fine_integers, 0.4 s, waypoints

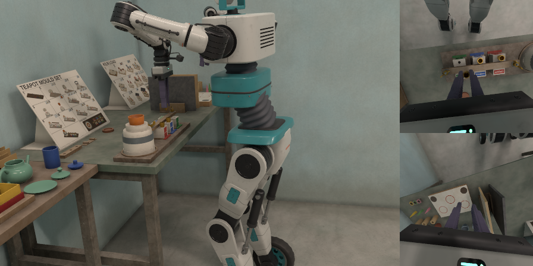R 406 -420 235, 20 -5 -98, 26 97 0, 31. L 367 63 126, 0 1 -100, -21 98 1, 19. Base. Camera -534 1506 496, 44 -85 -29, -90 -44 -6
40589,-42017,23457,3818,29053,-370,3108,36652,6319,12564,3266,-31232,-202,1878,0,0,0

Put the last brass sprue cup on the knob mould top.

40616,-42006,23480,3817,29049,-360,3108,34349,3369,10991,2987,-31195,-112,0,0,1,2
